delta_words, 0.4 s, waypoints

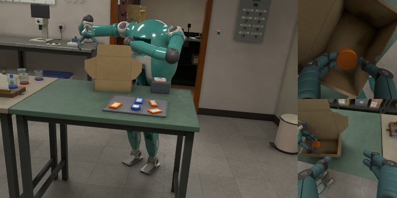R -396 273 1811, 12 76 -63, -98 0 -18, 78, tips 0 -48 145, 12 47 147, -12 47 147. L -164 433 1713, -22 97 -9, -52 -4 85, 46, tips 0 32 145, 12 -31 146, -12 -32 147. Base. Camera 1334, 2 32 95, 100 -7 0

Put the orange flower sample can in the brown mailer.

R right 0 tipaway 0 open 1t500500500i500500500m500500500 L left 2 down 41 near 7 tipaway 1 ccw 5 tipright 9 close 15t500490498i500508499m500507499 B500500500
